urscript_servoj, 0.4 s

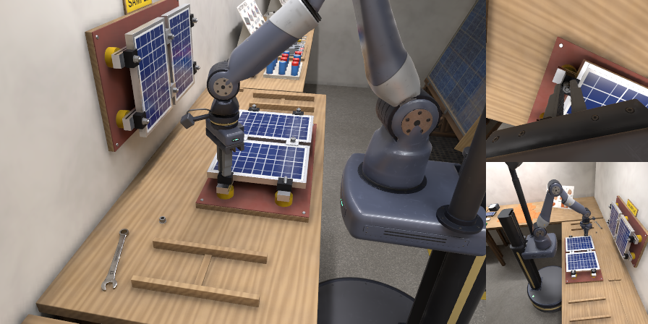R joints -13 35 97 0 48 152, 467 93 96, 1 1 -100, 65 -76 0, 14. Torso joints 533. Base. Camera 258 873 604, 17 -84 -52, -98 -21 1
servoj([-0.2202, 0.6035, 1.6900, 0.0066, 0.8366, 2.6444])
rq_move(223)
set_torso([0.533])
set_base([0.000, 0.000, 0.0000])

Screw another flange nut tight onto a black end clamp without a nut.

servoj([-0.2181, 0.6071, 1.6860, 0.0058, 0.8451, 2.9483])
rq_move(255)
set_base([0.000, 0.000, -0.0001])
